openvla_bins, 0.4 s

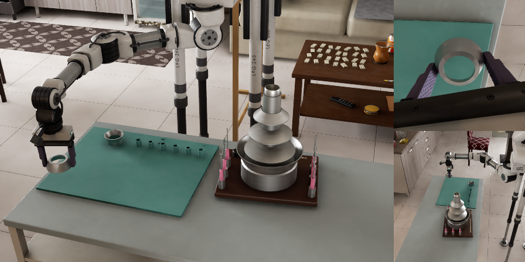R -425 96 1668, 4 85 52, -100 0 8, 78. Base. Camera 1024, -4 -85 -53

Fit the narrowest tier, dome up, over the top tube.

186 87 101 128 128 128 159 128 128 128
